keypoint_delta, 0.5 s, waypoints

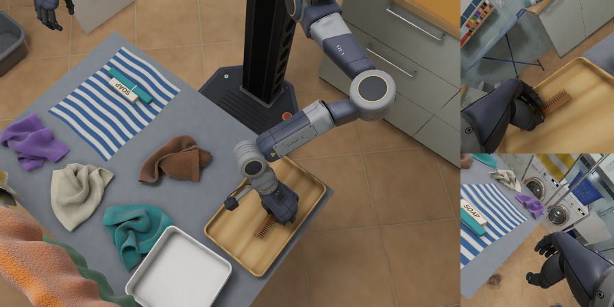R -504 966 830, 0 100 0, -47 0 -88, 50, tips 15 15 125, 21 79 125, 4 79 125, -12 80 122, -27 82 109. L 121 1055 245, -1 100 0, -78 -1 63, 15, tips 15 -30 124, 21 -59 125, 4 -60 125, -12 -56 121, -28 -57 109. Base. Camera 1099, 0 93 37, 100 0 0

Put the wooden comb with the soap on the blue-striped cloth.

R500500500498501496502501504t500500500i500500500m500500500r500500500 L497504502513501491490501509t501492498i500505498m500502499r500500500l500500500 B500500500
